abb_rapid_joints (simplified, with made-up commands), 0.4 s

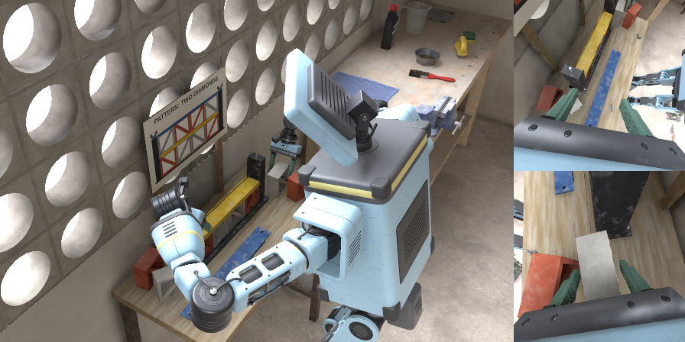R joints 65 60 -67 88 -79 70 -76, 456 -318 78, -4 50 -87, 100 7 0, 71. L joints 99 77 -76 116 -64 72 -43, 402 282 313, 9 -56 -82, -99 -16 0, 76. Torso joints 494. Base. Camera -373 1205 1453, 41 -67 -62, -85 -53 1
T_ROB_R: MoveAbsJ [64.9,59.6,-66.6,87.5,-78.6,69.9,-76.4], v10, fine, tool0;
T_ROB_R: g_MoveTo 70.8;
T_ROB_L: MoveAbsJ [98.6,76.8,-76.3,116.2,-63.7,72.4,-43.0], v10, fine, tool0;
T_ROB_L: g_MoveTo 76.3;
Set_torso [494.2];
Set_base [0.0,0.0,0.0];

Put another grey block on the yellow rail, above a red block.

T_ROB_R: g_MoveTo 39.8;
Set_base [0.1,-0.2,0.0];
